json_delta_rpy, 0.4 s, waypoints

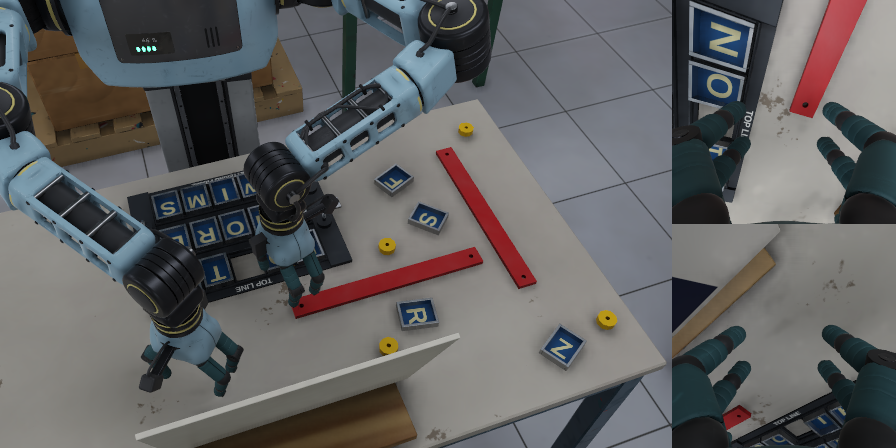R 577 -25 66, 0 1 -100, -48 -88 -1, 65, tips 19 -41 131, 19 41 131, -19 41 131, -19 -41 131. L 444 117 63, 0 1 -100, 90 44 0, 66, tips 19 41 131, 19 -41 131, -19 -40 131, -19 40 131. Base. Camera 1020 92 900, -62 11 -78, 17 99 0

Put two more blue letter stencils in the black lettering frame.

{"right": {"position": {"x": 0.0, "y": 3.1, "z": 0.1}, "rotation": {"roll": -0.1, "pitch": 0.0, "yaw": 0.0}, "grip": 0.59, "thumb": {"thumb_x": 0.0, "thumb_y": 0.7, "thumb_z": 0.0}, "index": {"index_x": 0.0, "index_y": 0.5, "index_z": 0.0}, "middle": {"middle_x": 0.0, "middle_y": 0.6, "middle_z": 0.0}, "ring": {"ring_x": 0.0, "ring_y": -0.3, "ring_z": 0.0}}, "left": {"position": {"x": 0.0, "y": 3.0, "z": -0.4}, "rotation": {"roll": -0.2, "pitch": 0.0, "yaw": 0.0}, "thumb": {"thumb_x": 0.0, "thumb_y": 0.2, "thumb_z": 0.0}, "index": {"index_x": 0.0, "index_y": -0.9, "index_z": 0.0}, "middle": {"middle_x": 0.0, "middle_y": -0.6, "middle_z": 0.0}, "ring": {"ring_x": 0.0, "ring_y": 0.4, "ring_z": 0.0}}, "base": {"forward": -0.8, "left": 26.8, "turn_left": 10.4}}
